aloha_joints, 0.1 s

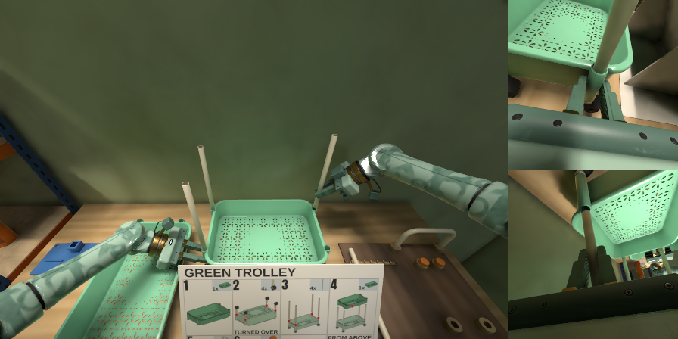R joints 77 42 -85 64 138 -67 -50, 594 -218 1001, 18 64 -75, -97 26 -1, 14. L joints 35 43 -54 76 142 -70 102, 438 155 884, 0 -90 -44, -100 -1 0, 21. Torso joints 408. Base. Head 0 38. Camera 130 0 1458, 79 0 -61, 0 -100 0
[0.606, 0.745, -0.939, 1.321, 2.481, -1.216, 1.783, 0.19, 1.345, 0.742, -1.483, 1.125, 2.416, -1.170, -0.871, 0.13, 0.408, 0.000, 0.000, 0.000, 0.001, 0.660]

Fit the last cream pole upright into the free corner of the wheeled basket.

[0.606, 0.745, -0.940, 1.320, 2.480, -1.215, 1.785, 0.00, 1.328, 0.729, -1.478, 1.105, 2.410, -1.160, -0.889, 0.00, 0.408, 0.000, 0.000, 0.000, 0.001, 0.661]
